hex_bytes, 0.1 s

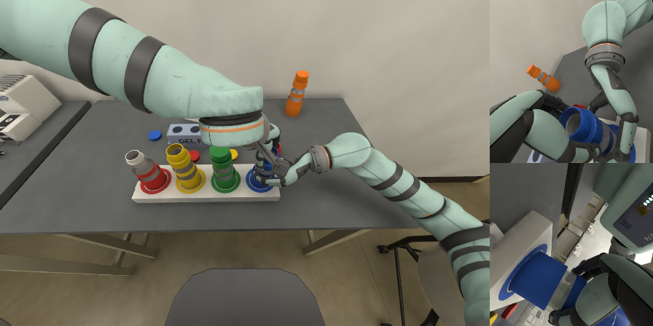R 46 347 236, -83 29 48, -50 -1 -86, 42, tips 13 12 104, 19 68 106, 2 65 106. L 46 299 234, 0 100 0, -55 0 -84, 43, tips 22 -10 105, 17 -69 105, 2 -63 105. Base. Head 0 43. Camera 440, 0 81 59, 100 0 0

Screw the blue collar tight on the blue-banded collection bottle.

8008008008008008007488097EF7FF8008008008008177FF8008008008008008006AF80481F8007FF7F48017FE7F1801800800800800800
